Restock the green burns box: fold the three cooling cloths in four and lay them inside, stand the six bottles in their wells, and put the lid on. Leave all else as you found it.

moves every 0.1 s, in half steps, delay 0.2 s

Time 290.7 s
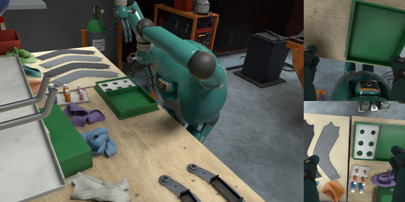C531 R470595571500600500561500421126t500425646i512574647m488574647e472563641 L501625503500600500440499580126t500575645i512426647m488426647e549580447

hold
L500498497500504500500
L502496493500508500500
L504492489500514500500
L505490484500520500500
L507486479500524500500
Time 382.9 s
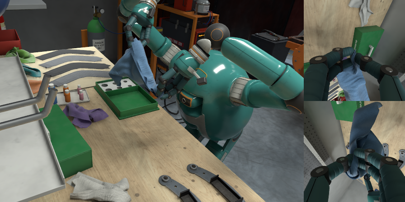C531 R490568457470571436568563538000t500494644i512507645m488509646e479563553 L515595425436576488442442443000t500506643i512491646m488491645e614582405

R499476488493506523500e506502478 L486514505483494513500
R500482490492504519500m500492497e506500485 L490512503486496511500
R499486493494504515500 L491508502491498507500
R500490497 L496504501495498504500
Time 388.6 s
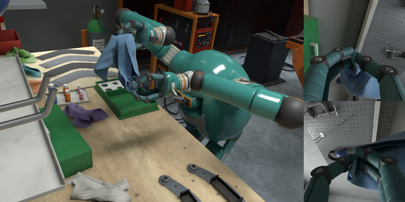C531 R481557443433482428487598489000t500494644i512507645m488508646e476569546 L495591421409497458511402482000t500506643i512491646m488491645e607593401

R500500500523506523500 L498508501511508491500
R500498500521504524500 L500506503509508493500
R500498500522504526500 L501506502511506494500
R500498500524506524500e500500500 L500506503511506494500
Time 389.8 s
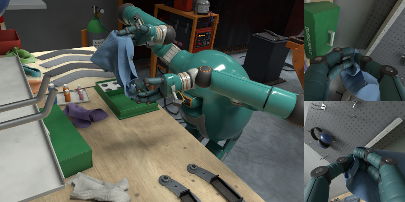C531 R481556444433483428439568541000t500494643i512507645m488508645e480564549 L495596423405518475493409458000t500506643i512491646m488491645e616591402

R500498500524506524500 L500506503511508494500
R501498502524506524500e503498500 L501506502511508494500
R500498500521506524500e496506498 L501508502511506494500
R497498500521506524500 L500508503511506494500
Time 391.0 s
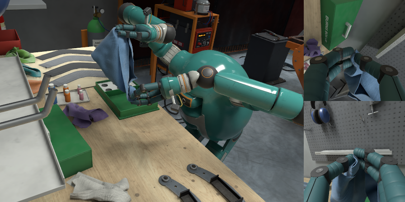C531 R481555444433483428427503568000t500494643i512507645m488508645e480564549 L495601425406534496475423442000t500506643i512491646m488491645e620592402

hold
hold
hold
hold
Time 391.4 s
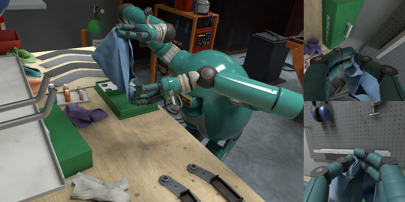C531 R481555444433483428427501568000t500494643i512507645m488508645e480565549 L495601425406534497474423441000t500506643i512491646m488491645e619592402

hold
hold
hold
R507502512500486500500 L502490499497498502500
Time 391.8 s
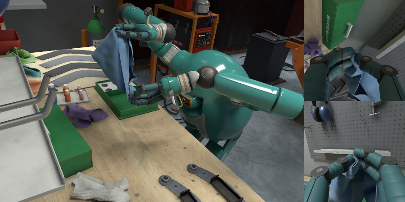C531 R481555444433483428427501568000t500494643i512507645m488508645e480565549 L495601425406534497474423441000t500506643i512491646m488491645e619592402

R512504526500470500500 L502480496494496505500
R513504533500464500500e457532572 L500474497492496506500
R513502533500464500500e456544567 L500476497492494506500
R513504530500464500500 L501476494492494506500
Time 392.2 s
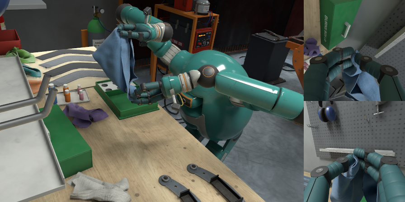C531 R483555446441483421420501560000t500494643i512507645m488507645e476566555 L495599425406532495476422443000t500506643i512491646m488491645e620591402

R514504527500462500500 L502476496492496506500
R515502529500462500500 L502474496492496506500
R513504530500464500500 L502476496494494505500
R512504529500464500500 L502478496494494505500
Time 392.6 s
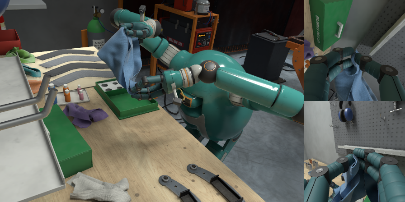C531 R486556452465483408407500536000t500494643i512506645m488507645e468575570 L495593424404528489482417447000t500506643i512491646m488491645e619591403

R512504529500464500500 L502478496492496506500
R512502529500462500500 L501476494492494506500
R514504527500462500500 L502474496492494506500
R514504527500464500500 L502476496494496505500e501490504
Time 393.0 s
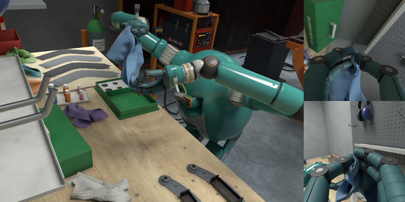C531 R489557458491483402400500510000t500494643i512506645m488507645e465582583 L496588423404523485487414451000t500506643i512491646m488491645e619590403

R511502527500466500500 L502478496494496505500
R508498517499478498500 L502486496
hold
hold
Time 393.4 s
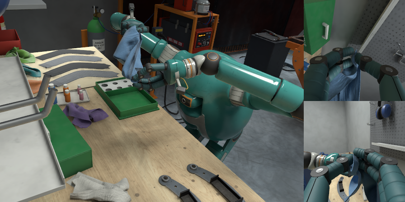C531 R492557464517483403402500483000t500494643i512506645m488507645e466585592 L496583422404518480493411455000t500506643i512491646m488491645e619588404

R500500500
hold
hold
hold
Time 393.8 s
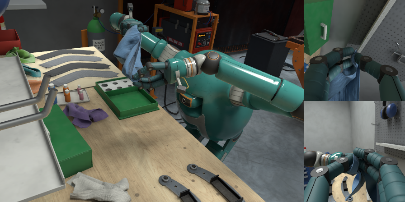C531 R493557465520482404402500479000t500494643i512506645m488507645e466586593 L496582422404518479493411456000t500506643i512491646m488491645e619588404

hold
hold
hold
hold
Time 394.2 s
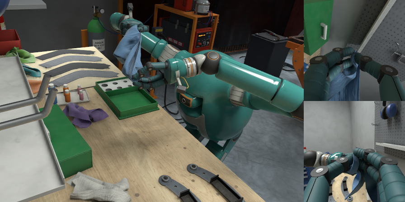C531 R493557465520482404402500479000t500494643i512506645m488507645e466586593 L496582422404518479493411456000t500506643i512491646m488491645e619588404

hold
hold
hold
hold
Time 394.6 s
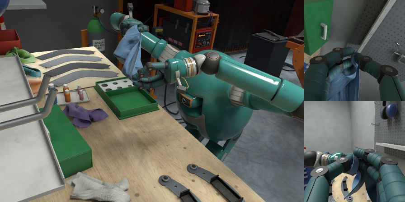C531 R493557465520482404402500479000t500494643i512506645m488507645e466586593 L496582422404518479493411456000t500506643i512491646m488491645e619588404

R500500500501500494500
R500500500500500487500e487522493
R502502499500502480500 L500500500500500497500
R499502498498504474500
R499500498498504468500e480540480 L500500500500500497500
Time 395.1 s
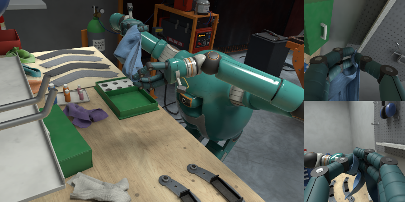C531 R493557465519482404402505479000t500494643i512506645m488507645e465587592 L496582422404518479493411456000t500506643i512491646m488491645e619588404

R497500500497504464500 L500500500502500496500
R500500500496504462500e483536478 L501498502502500496500
R500500500496504462500 L501498502501500494500
R499500498497504464500
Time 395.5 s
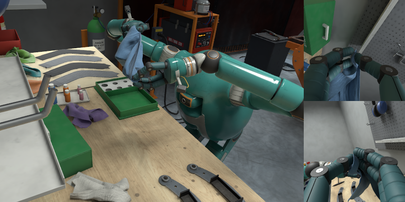C531 R492558465512477403406527482000t500494643i512506645m488507645e460596587 L496582422404521480491411455000t500506643i512491646m488491645e618588404

R499502498497504464500 L502502499502500496500
R499502498497504464500 L502500499502498496500
R502502499497504464500e494514472 L503500500501498494500
R500500500497506464500
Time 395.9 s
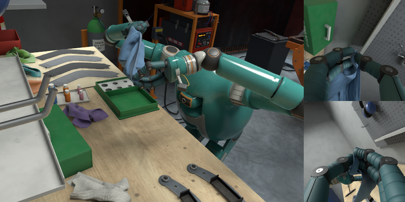C531 R492558465502473404416552484000t500494643i512506645m488507645e457603582 L497582422405524480488412454000t500506643i512491646m488491645e618587404

R500500500497506464500 L503500500500500497500
R502502499497504464500 L503500500501500494500
R500502497497504464500 L503498500501500494500
R499502498497504464500 L504500502502500496500
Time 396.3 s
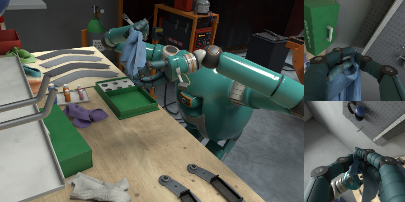C531 R491558465491472404433573485000t500494643i512506645m488507645e456606575 L497582422406527479485413454000t500506643i512491646m488491645e618586404

R500500500497504464500e500500470 L506502501502500496500
R500502500497504464500
R500502500497504464500 L503500500500500497500
R500500500497506464500 L504500502501500494500
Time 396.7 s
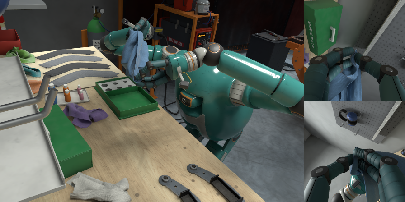C531 R491559465481475405456589485000t500494643i512506645m488507645e456608568 L498583422407531480482414453000t500506643i512491646m488491645e618586404

R502500499497506464500 L506500501501500494500
R502502499499504463500e505490468 L506500501502500496500
R500502500497504464500 L506500501502500496500
R498500501497504464500 L506502501501500494500
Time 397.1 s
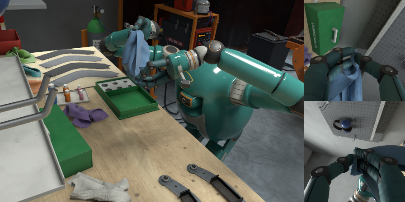C531 R491559465471480406481597485000t500494643i512506645m488507645e456608560 L499583422408534480479415452000t500506643i512491646m488491645e618585405

R499502498497504464500 L506502501
R500502500497504464500 L506500501500500497500
R501502502497504464500 L506502501502500496500
R500502500499504463500 L507500502501500494500
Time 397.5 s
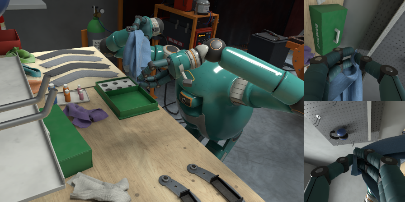C531 R490560465464487408508598483000t500494643i512506645m488507645e458606553 L500583422409536480477416452000t500506643i512491646m488491645e618585405

R499502498497506464500 L507500502501500494500
R500502500497506464500e509490473 L506502501502500496500
R500502500497504464500 L506502501502500496500
R500502500497504464500 L507500502499500496500
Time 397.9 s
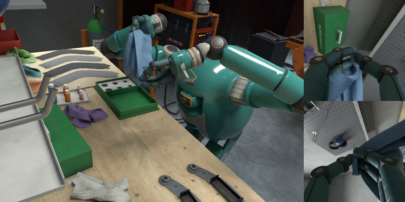C531 R490561465458498409537591481000t500494643i512506645m488507645e460605545 L502583423411540480474417451000t500506643i512491646m488491645e618584405

R500500500496504462500 L507498502499500496500
R500504500498504461500e506488488 L508502501502500496500
R498504501497504464500e502480503 L508502501502500496500
R498504501497504464500 L510502503501500494500
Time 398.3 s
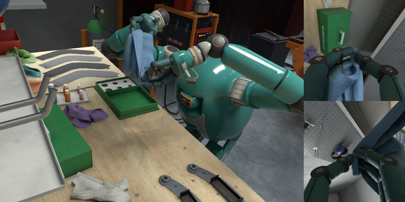C531 R490562465457507410558578478000t500494643i512506645m488507645e462604541 L503583423412543481471418451000t500506643i512491646m488491645e618584405

R498506501497504464500e504484502 L508504501e501500502
R499506498499504463500e502480509 L508502501502500496500e503502500
R500502500497504464500 L510502503502500496500
R500502500497504464500e503482508 L510500503502500496500
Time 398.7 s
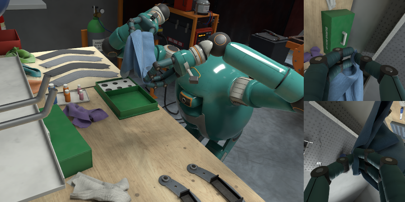C531 R490563465457517411577559475000t500494643i512506645m488507645e463601541 L505584424413546481469419450000t500506643i512491646m488491645e619584405

R497508500499504463500e500486513 L508502501501500494500
R498504501502500470500e499492508 L508500501502500493500
R501506502508496478500e500488510 L510502503504500489500
R501510502520490490500e501480517 L514504502508502484500
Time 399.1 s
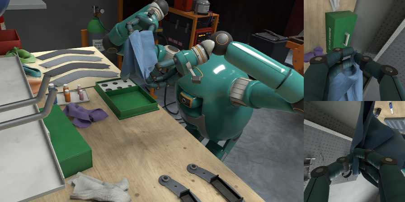C531 R490564465462529412590533472000t500494643i512506645m488507645e463597543 L508584424415549482465421449000t500506643i512491646m488491645e620584406

R502514503528484501500e503480513 L518502504510504480500
R506518505531482507500e505480509 L521502504511504479500
R509524508531482507500e505474516 L526504505513504477500
R513528510532482505500e505472519 L531504507513504477500
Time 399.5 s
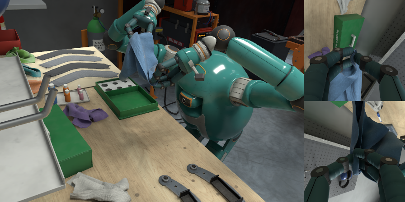C531 R491567465470543415593531482000t500494643i512506645m488507645e463594545 L510585425420559486457428445000t500506643i512491646m488491645e619583406

R514530512532482505500e505474519 L532504508510504477500
R515534513532482505500e506480508 L533506507510504477500
R517536512532482505500e506482505 L535508509511504479500
R520536512532480505500e508480504 L536508510513504477500
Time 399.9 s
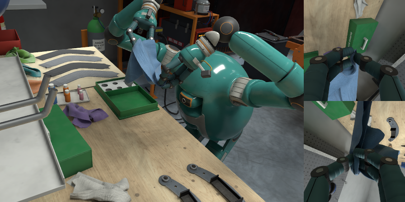C531 R494573467478561424593538504000t500494643i512506645m488507645e464588549 L517586426431572494444442441000t500506643i512491646m488491645e618581407

R521534514531480504500e509478505 L535508513512504476500
R521532514530482502500e511476504 L535510516510504477500
R522532516531484501500e514474502 L535512519509504475500e486500498
R530532522532484495500e515472503 L540514522508502474500
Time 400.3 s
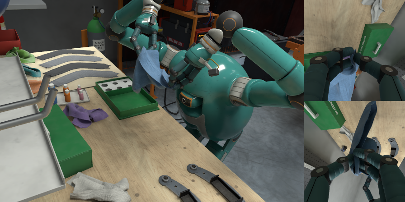C531 R498581471486577437589538526000t500494643i512506645m488507645e466584550 L525588429444583503434458438000t500506643i512491646m488491645e617580407

R538532526531486488500e514474505 L546516527505502471500
R542530531532486485500e511484494 L551516534505502471500
R542530531530486487500e510488490 L550520535504502472500
R526520518519492492500e506492495 L530514520502502483500
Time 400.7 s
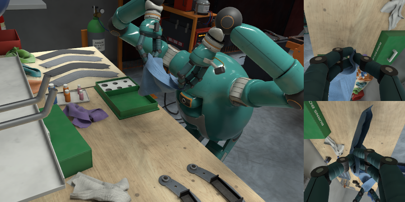C531 R505589476495590456585527544000t500494643i512506645m488507645e469578551 L535592434461592509426475438000t500505643i512491646m488491645e615580407

L511504507
R500500500
Ri500494498
L499500498
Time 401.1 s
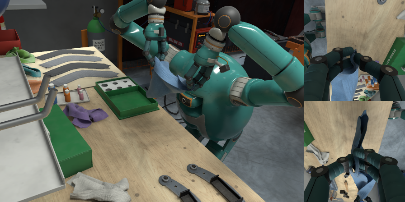C531 R511593480502595469583515553000t500494643i512506645m488507645e470576549 L542594439473596511422486438000t500505643i512491646m488491645e615579408

R504504502502498499500 L503502500502500496500
R515518509515492493500e504498492 L516514511502500486500
R522534516525490490500e505496491 L523526517503502478500
R515544509524490492500e502504486 L514536512501502479500
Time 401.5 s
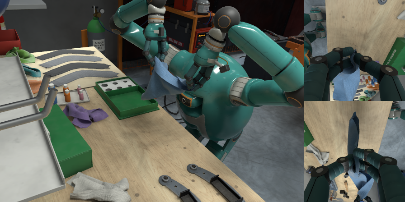C531 R511593481503595470583515554000t500494643i512506645m488507645e470576549 L542595439475596512422487438000t500505643i512491646m488491645e615579407

R502550499518492497500 L501544502501502484500
R484556489512496499500 L484554489498500491500
R474560482506500501500 L474560482496500495500
R471558479 L471560479
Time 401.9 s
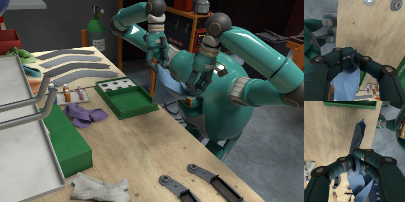C531 R514602483509599486580501561000t500494643i512506645m488507645e471577546 L545602441489599513421499439000t500505643i512491646m488491645e612579407

R470554478501500502500 L470556478499500498500
R470552478 L470552478
R470552478 L469552476
R468552479 L469552476
